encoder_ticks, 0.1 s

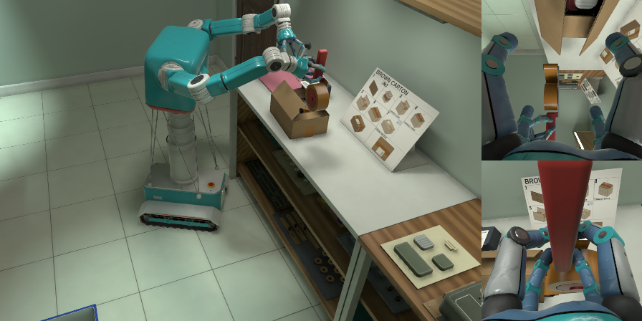R joints 95 77 -57 65 -66 51 -59, 678 -398 386, 82 44 -37, 5 -70 -71, 27, tips 0 -18 123, 21 0 123, 0 22 123, -19 0 122. L joints 109 15 -43 51 83 -80 -46, 571 -117 308, 30 -57 -77, 37 81 -46, 118, tips 0 66 123, 66 0 123, 0 -65 123, -66 0 123. Torso joints 311. Base. Camera 548 -1921 1112, -8 78 -61, 99 12 2
3124,2929,1394,2792,1296,2624,1381,27,0,-18,123,21,0,123,0,22,123,-19,0,122,3291,2217,1560,2630,2988,1133,1520,118,0,66,123,66,0,123,0,-65,123,-66,0,123,311,0,0,2048

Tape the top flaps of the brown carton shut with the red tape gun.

3115,2936,1443,2807,1265,2642,1399,11,2,11,105,-22,3,87,5,-23,80,20,3,86,3292,2207,1608,2644,2942,1103,1529,118,0,65,123,66,0,123,0,-66,123,-66,0,123,284,0,0,2049
